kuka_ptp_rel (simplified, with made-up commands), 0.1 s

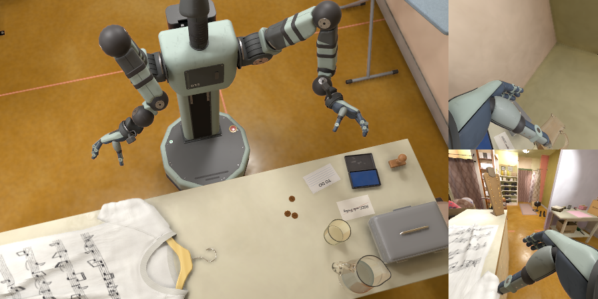R joints 170 11 19 142 74 -12 120, 373 -384 1185, 62 -34 -70, -47 -88 1, 81, tips 13 -9 103, 18 88 104, 3 89 105, -11 89 102. L joints 166 36 -49 134 -75 47 4, 474 425 1240, 94 -35 1, -35 -93 -10, 81, tips 13 10 103, 18 -89 104, 3 -89 105, -11 -90 102. Torso joints 787. Camera 971 -136 2513, -38 10 -92, 23 97 1

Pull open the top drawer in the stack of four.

R: PTP_REL {A1 -1.06, A2 1.44, A3 -0.71, A4 0.48, A5 -0.43, A6 1.62, A7 -2.69}
R: SET_thumb({thumb_x 0.1, thumb_y 1.7, thumb_z 0.1})
L: PTP_REL {A1 0.10, A2 -0.41, A3 -0.06, A4 0.00, A5 0.27, A6 0.04, A7 0.56}
SET_torso({t1 -1.2})
